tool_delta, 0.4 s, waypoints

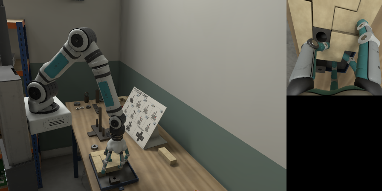R -93 746 951, 0 100 1, 95 1 -33, 48, tips 0 -31 146, 89 -29 145, 19 25 146, -19 27 146, -89 -29 145. Base. Camera 797, 2 35 93, 100 -7 0

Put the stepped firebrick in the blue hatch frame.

R500500499500500500501t500499500i500500500m500501500r500501500l500500500
